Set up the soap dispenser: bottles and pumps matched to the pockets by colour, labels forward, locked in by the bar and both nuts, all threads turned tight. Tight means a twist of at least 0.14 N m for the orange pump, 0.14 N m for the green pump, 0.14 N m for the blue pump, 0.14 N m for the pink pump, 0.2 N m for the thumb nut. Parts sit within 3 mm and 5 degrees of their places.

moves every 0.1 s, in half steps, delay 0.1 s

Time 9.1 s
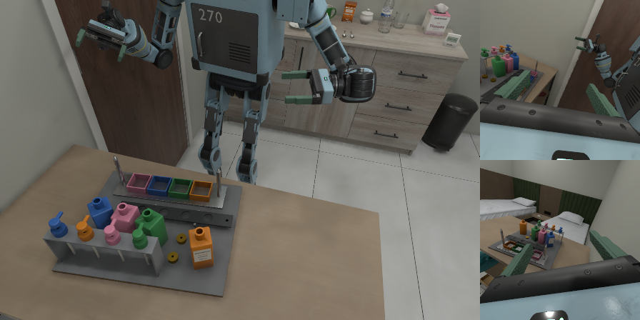C543 R390606476510507401410457488110e410656580 L531616446400507503502491600110e601642515

hold
B501501500
B502505501
B504510502
B506514504
B509519505
B511523505
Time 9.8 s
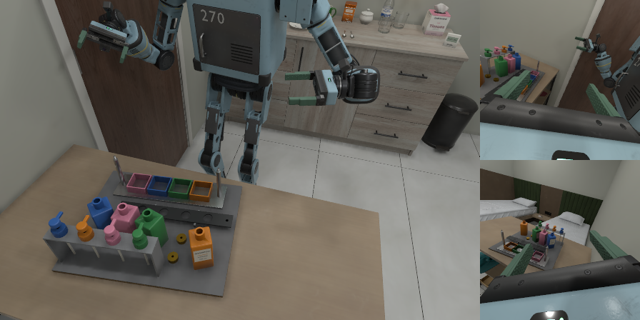C543 R393606473510507401411457488110e413656576 L534616444400507502501491600110e604642512

B512526506
B513529507
B514532508
B516534509
B516536509
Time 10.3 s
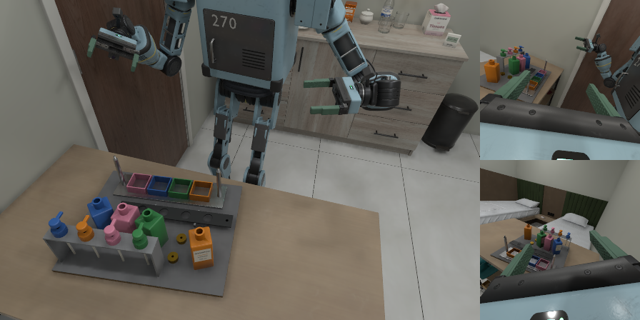C543 R406606458513507401411457486110e423656562 L548616433400507499499491600110e616642503

B516537509
B517537509
B517537509
B516535508
B515534508
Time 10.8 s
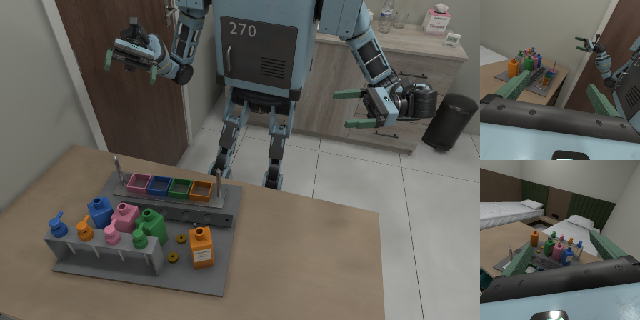C543 R425606438516507402411457482110e438656543 L567616418400507496495491600110e633642491

B514532508
B514529507
B512526506
B510523506
B509519505
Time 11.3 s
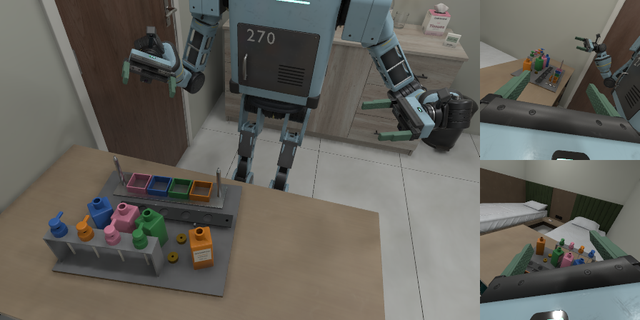C543 R441606422519507402412457480110e451656528 L584616406400507493493491599110e647642481

B507515503
B504510502
B502505501
hold
hold
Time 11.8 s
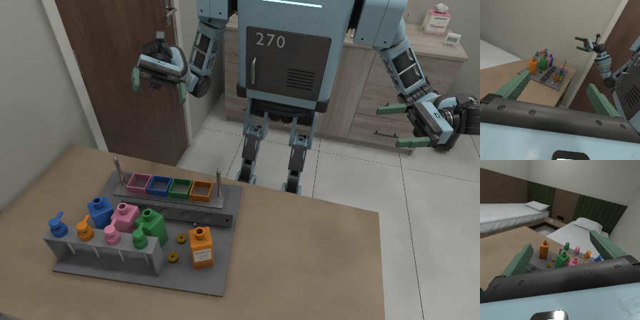C543 R448606416520507402412457479110e457656522 L591617401401507492491491599110e653642477

hold
hold
hold
R499510498502500499500 L500508500502500499500
R499532498504500499500e503518503 L499528498504500499500e507508504
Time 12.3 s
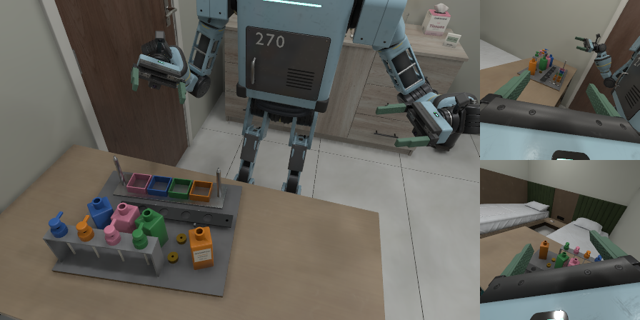C543 R448606416520507402412457479110e457656522 L591616402401507492491491599110e653642477

R499552498504500499500e502536506 L499548498504500499500e510520506
R500556500e499546504 L500554500e508532506
R501534502e494544500 L501536502e503534503
R501524502496500501500e489542497 L499528502496500501500e502536499
R501508502494500502500e485536489 L498512501496500501500e501532496
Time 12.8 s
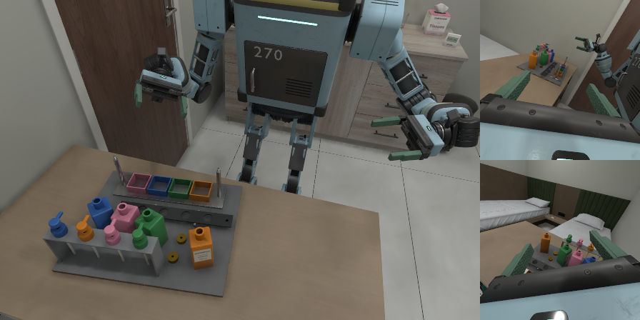C543 R448618416520510402412458478110e457665523 L591628402401508492491489599110e655647478

R501492502 L500496500496500501500
hold
hold
hold
hold
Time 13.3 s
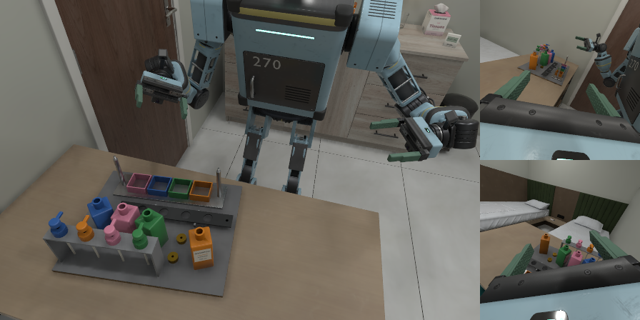C543 R448618416520507402412457479110e455669522 L591629402401507492491492599110e655651478

hold
R498500499
R495498495499502502500
R492496492498504507500e491498498
R486494487497506511500e486496495
R481490484495508514500e483496492
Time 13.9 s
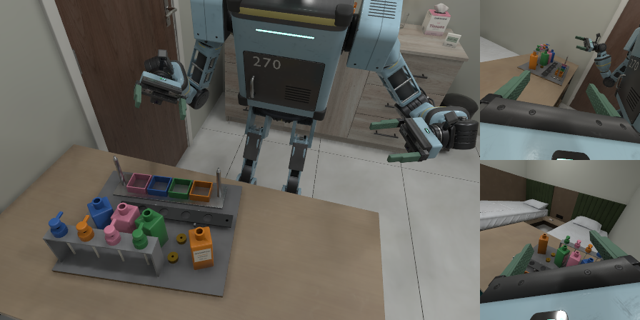C543 R447618415518507402413455481110e454669521 L591629402401507492491491599110e655651478

R480488480494510518500e481494490
R476484479491512521500e479494489
R474478478490512523500e474492486
R471474475491514527500e471488483
R468466473488516532500e468486481
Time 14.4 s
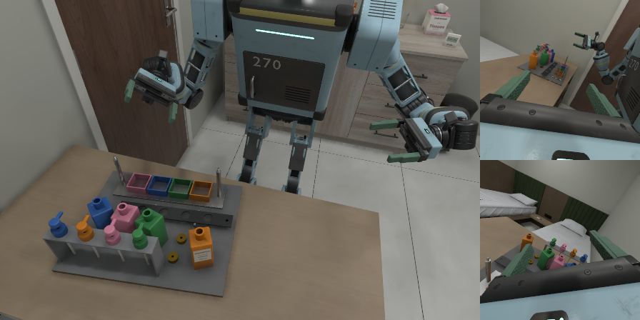C543 R441614410508502400421439492110e448667518 L591629402401507492491491599110e655652478

R468464473487518537500e466484482
R471458475486518541500e464482480
R471448476482518544500e461480479
R474444478481518546500e460476480
R478440481480520551500e458474480
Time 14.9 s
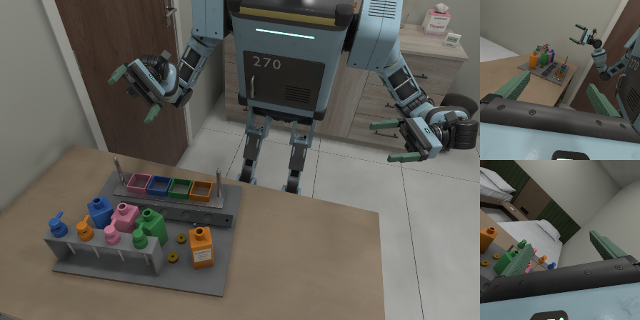C543 R432602403493489401449415513110e438662512 L591629402401507492491491599110e655651478

R485432481480520557500e455468479
R494430483480518559500e455466479
R501428487479518563500e456464481
R508430492478518568500e454460483
R519432493477518570500e455458487
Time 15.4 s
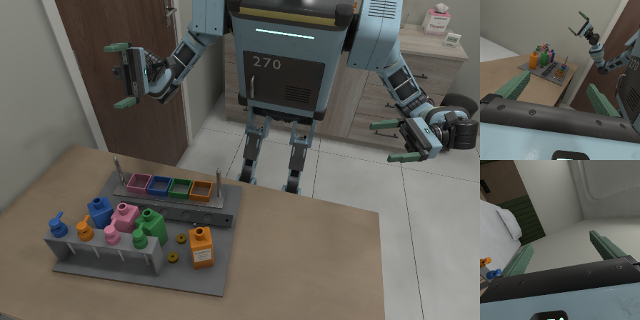C543 R429583398488465407504406535110e426653506 L591629402401507492491491599110e655651478

R528438495478518574500e457454486
R536446495479516578500e458452490
R540458494481516579500e459450492
R542470495484516583500e460448496
R544486493487516584500e461446500
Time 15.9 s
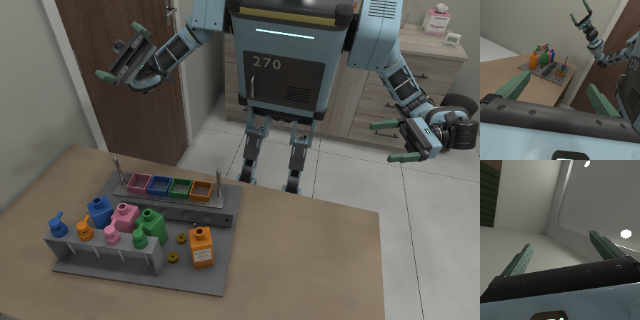C543 R437567396508444417569443545110e414640503 L591629402401507492491491599110e655651478

R543500491487516586500e465444501
R549514489486514590500
R560532491486510599500
R572552492484506607500e483466490
R573566495483502610500e494480483
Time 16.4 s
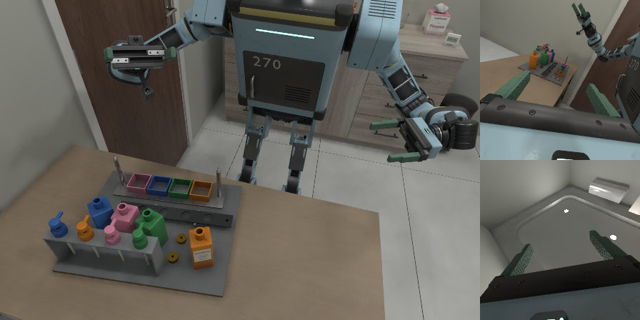C543 R451569393542456421591523535110e405627503 L591629402401507492491491599110e655651478

R561580495483498608500
R542586493484498605500
R522594490487498602500e492478486
R500594492489496600500e496484485
R483592490492496595500e496484486
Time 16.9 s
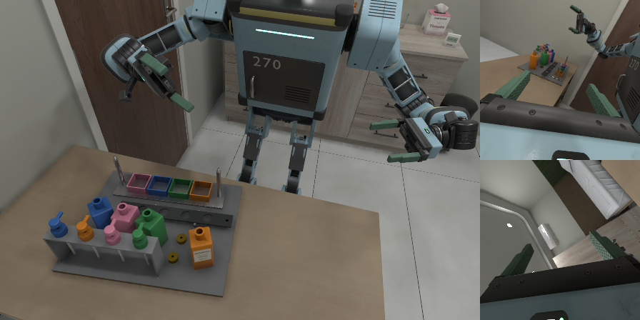C543 R465591391565503424526593525110e403621498 L591629402401507492491491599110e655651478

R466586490495496590500e496480486
R452578492499496585500e496482486
R443568494500496581500e497482488
R435556496503496576500e497484488
R432546499506498571500e497484490
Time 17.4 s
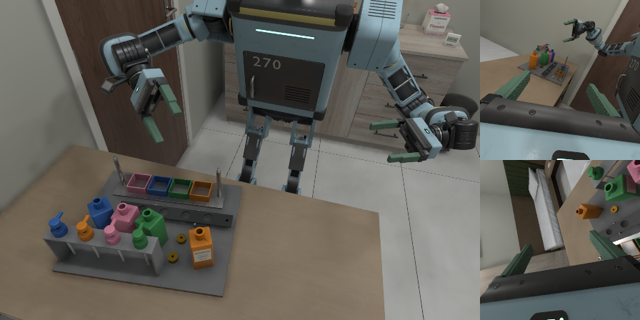C543 R455613389545549426446581521110e402617495 L591629402401507492491491599110e655651478

R430538502508498564500e497486490
R433526505509498558500e498486492
R436522506509500551500e498490492
R440512507508502546500e498490494
R444508508510502539500e498490494
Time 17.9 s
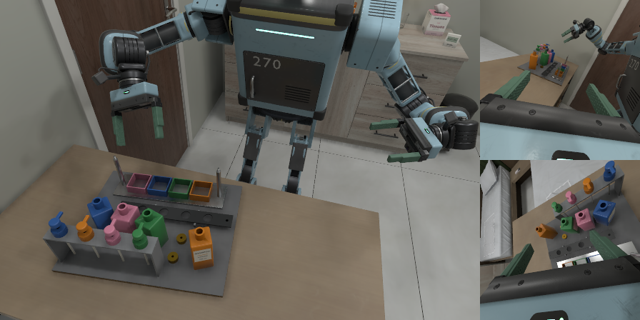C543 R436623390510572431409535523110e402613493 L591629402401507492491491599110e655651478

R453502508509502533500e499490496
R460502506507502527500e499494496
R469500506506500521500e499496496
R477500506506500515500
R485498504504502509500
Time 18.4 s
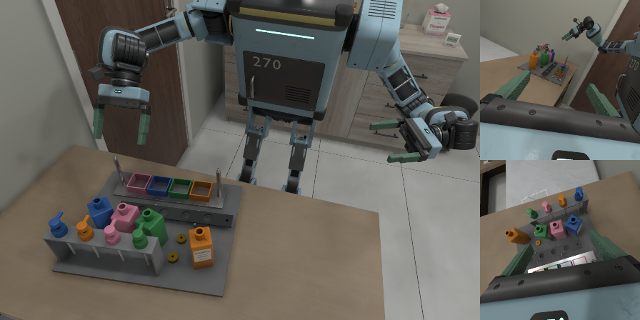C543 R424624392487576437404505526110e401611492 L591629402401507492491491599110e655651478

R492500502502502506500
L500500500
hold
hold
R496508493500496500460
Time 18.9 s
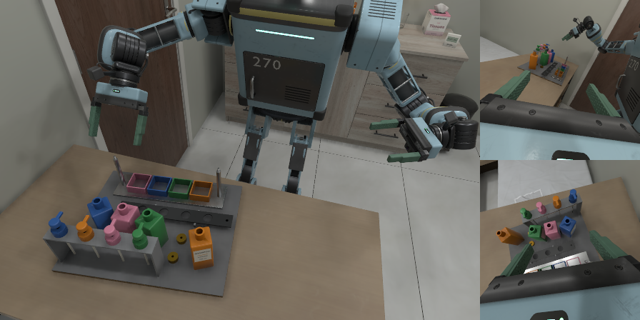C543 R422624393482577438404500527110e401611491 L591629402401507492491491599110e655651478

R492520484500490500460
R484538471499482498460
R477554458499476498500
R470566450500470500500
R469570446500466500500
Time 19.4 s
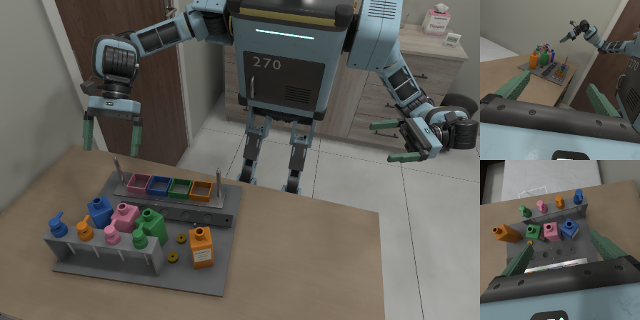C543 R418632387491577437401500514110e402613491 L591629402401507492491491599110e655651478

R470566448500468500460
R473560453500472500460
R481542468500480500473
R489524480498488501500
R496510491
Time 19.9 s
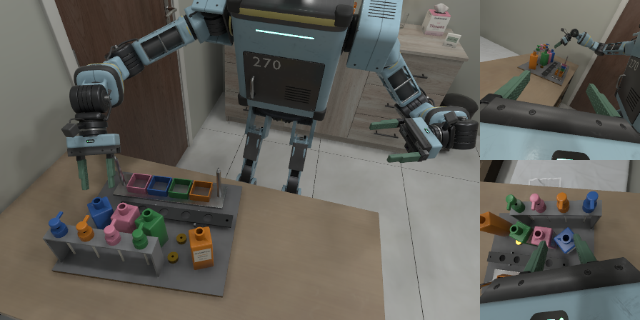C543 R411648374508577437401501487046e406618485 L591629402401507492491491599110e655651478

hold
hold
hold
hold
R497510497
R494520493
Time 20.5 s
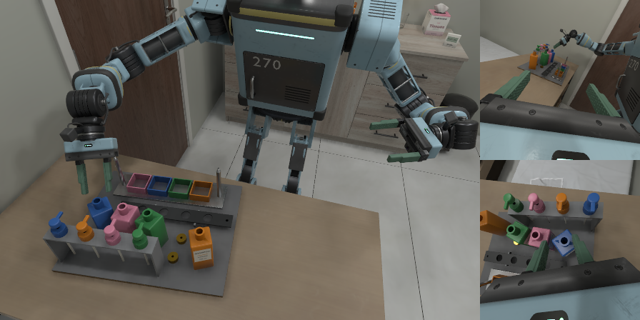C543 R410650373510577437401500485046e407619484 L591629402401507492491491599110e655651478

R495530489502502501500
R495534487
R497530488
R500524492
R501512496
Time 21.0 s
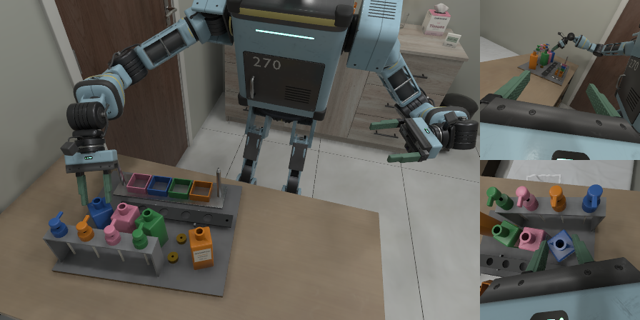C543 R409658370509578438401500486046e409621481 L591629402401507492491491599110e655651478

hold
hold
R500500500500500500467
hold
hold
hold
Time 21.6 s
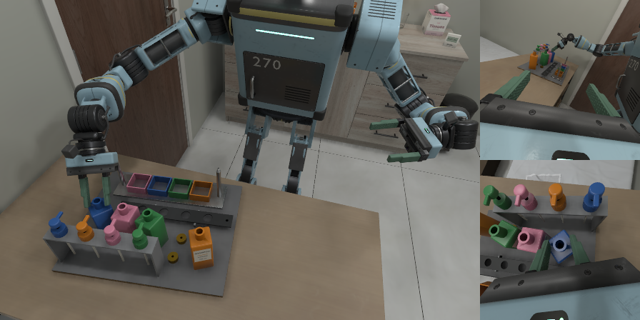C543 R409659369509578438401500486030e410622481 L591629402401507492491491599110e655651478

hold
hold
R500494500
R500482500
R501464502
R502448508
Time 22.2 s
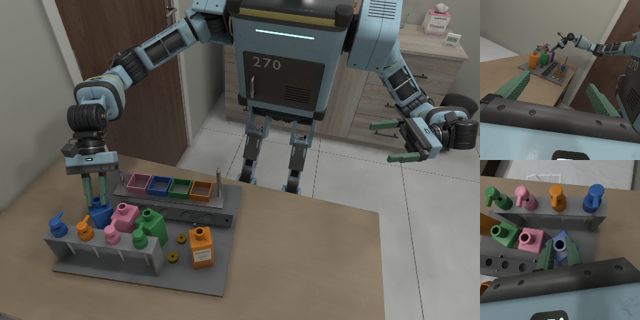C543 R409657369509578438401500486022e409621480 L591629402401507492491491599110e655651478

R505448519500506500500
R509462533500516500500
R512480553500524500500
R515490575499530498500
R519496588499534498500
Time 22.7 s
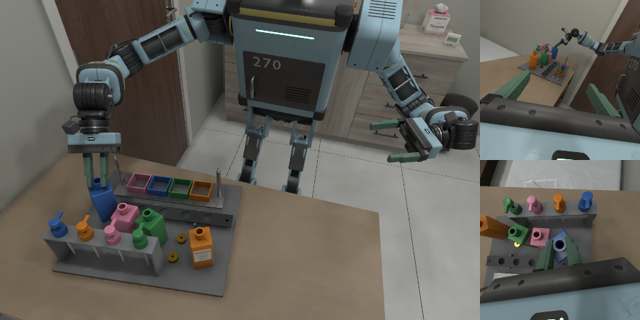C543 R411646377501578437400499497022e405617487 L591629402401507492491491599110e655651478

R522500593500536500500
R527502588502536499500
R534502582502536499500
R542504566502534499500
R553504544502534499500
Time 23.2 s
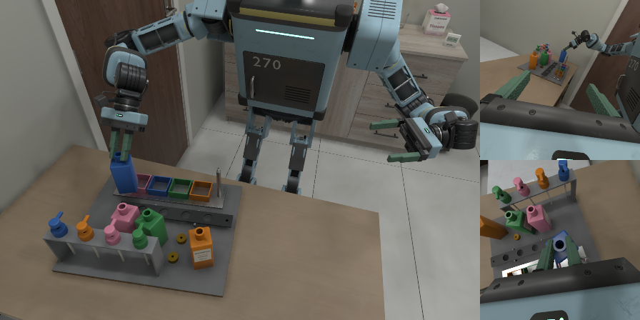C543 R418646401481577439405500530022e400616505 L591629402401507492491491599110e655651478

R562506523500532500500
R568506509500530500500
R563508502500522500500e530532439
R543506499
R524506498
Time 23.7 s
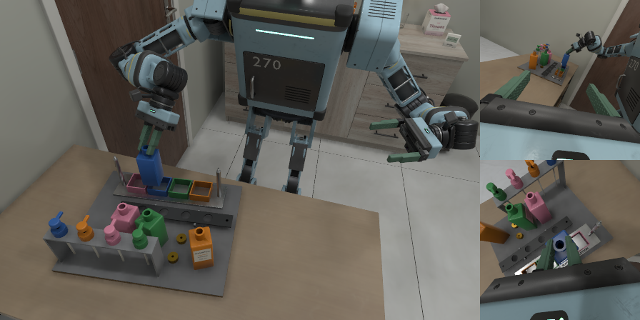C543 R434647408465577447417500555022e405624494 L591629402401507492491491599110e655651478

hold
hold
hold
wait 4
R500502500
R498506501
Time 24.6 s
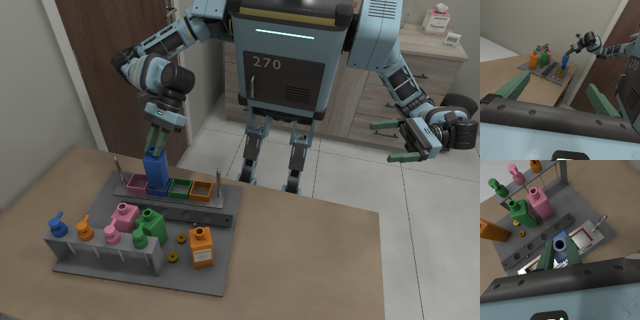C543 R437648407465577447417500556022e407625492 L591629402401507492491491599110e655651478

R498508501
R498510501
R498510501
R500510500
R500512500
